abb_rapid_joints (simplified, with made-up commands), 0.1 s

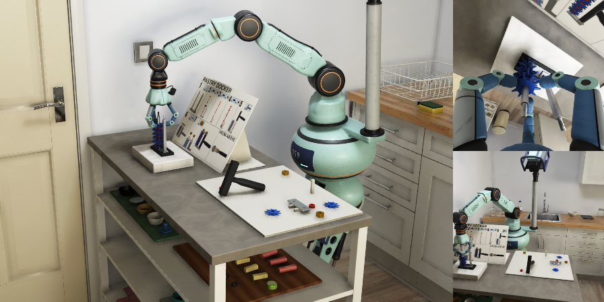R joints 19 46 65 2 64 -110, 592 -210 992, 0 0 -100, 0 100 0, 40, tips 0 -29 132, 24 14 132, -24 14 132. Torso joints 308. Base. Camera 1498 1942 1717, -46 -82 -33, -88 48 1
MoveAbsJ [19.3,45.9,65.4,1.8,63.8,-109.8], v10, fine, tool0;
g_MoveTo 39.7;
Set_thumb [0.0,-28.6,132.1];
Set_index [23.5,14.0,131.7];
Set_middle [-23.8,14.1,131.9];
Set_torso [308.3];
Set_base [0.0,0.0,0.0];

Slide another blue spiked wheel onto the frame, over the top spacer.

g_MoveTo 47.1;
Set_thumb [0.0,-38.6,141.1];
Set_index [31.0,17.5,138.7];
Set_middle [-30.8,17.6,138.9];
